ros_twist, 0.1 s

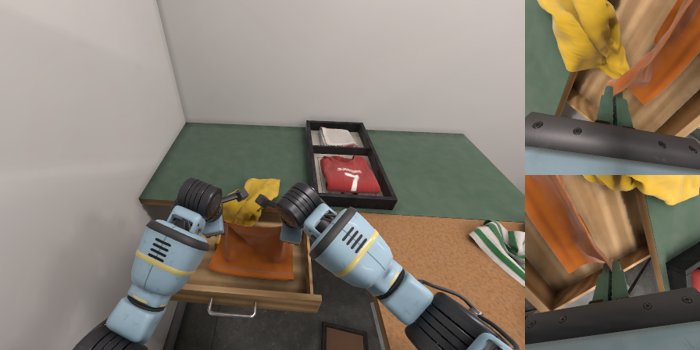R 546 -37 848, 38 0 -93, 92 -14 37, 2. L 549 166 852, 39 1 -92, -89 -27 -38, 2. Base. Head 5 42. Camera 141 7 1412, 74 6 -67, 9 -100 0

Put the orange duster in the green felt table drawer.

right_twist: {linear: {x: 0.047, y: 0.001, z: -0.034}, angular: {x: 0.03, y: 0.08, z: 0.00}}
right_gripper: {position: 0.000}
left_twist: {linear: {x: 0.048, y: 0.005, z: -0.035}, angular: {x: -0.01, y: 0.12, z: 0.00}}
left_gripper: {position: 0.000}
cmd_vel: {linear: {x: 0.000, y: 0.000}, angular: {z: 0.00}}
head: {pan: 0.00, tilt: 0.00}
